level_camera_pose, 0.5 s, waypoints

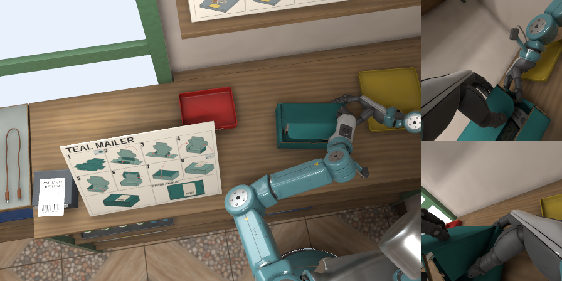R 415 1339 517, -91 32 -28, -22 21 95, 94, tips 20 -9 124, 21 99 126, 4 100 125. L 382 1264 453, 2 93 37, -30 36 -88, 51, tips 16 -13 124, 21 -79 125, 4 -79 126. Base. Camera 2196, 0 95 31, 100 0 0
R604835379409532472478521595094t500500500i500500500m500500500 L596816363502593537470536412051t500500500i500500500m500500500 B500500500

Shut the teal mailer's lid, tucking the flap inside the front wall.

R604835379409532472478520595093t496501500i500503499 L595820366499595531469529409036t499492500i500503500m500502499
